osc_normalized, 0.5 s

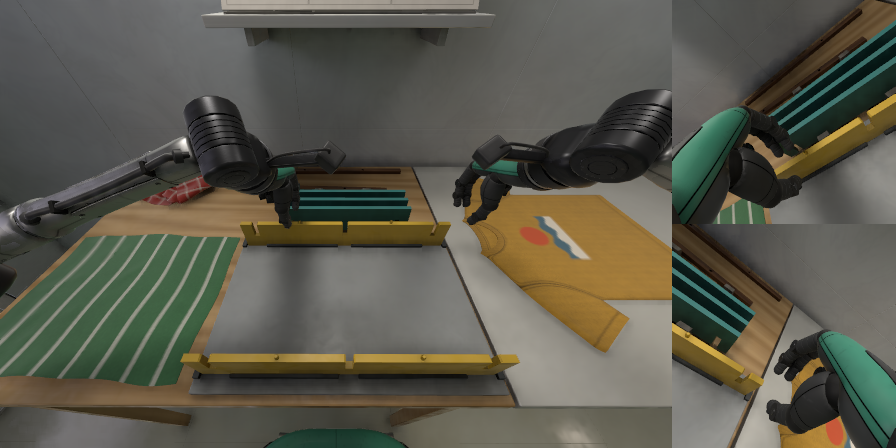R 509 -247 920, 6 1 -100, 100 0 6, 30, tips 14 24 124, 24 69 125, 6 69 125, -10 40 66, -21 40 59. L 508 89 912, 4 -1 -100, -100 0 -4, 30, tips 15 -24 125, 24 -69 125, 6 -69 126, -10 -40 66, -21 -39 59. Base. Head 0 31. Camera 194 0 1199, 70 0 -71, 0 -100 0

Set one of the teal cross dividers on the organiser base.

[0.000, 0.000, 0.000, 0.000, 0.000, 0.000, 0.38, 0.000, 0.000, 0.000, 0.000, 0.000, 0.000, 0.000, 0.000, 0.000, 0.000, 0.000, 0.000, 0.000, 0.000, 0.000, 0.000, 0.000, 0.000, 0.000, 0.000, 0.000, 0.38, 0.000, 0.000, 0.000, 0.000, 0.000, 0.000, 0.000, 0.000, 0.000, 0.000, 0.000, 0.000, 0.000, 0.000, 0.000, 0.127, -0.036, 0.002, 0.000, 0.000]
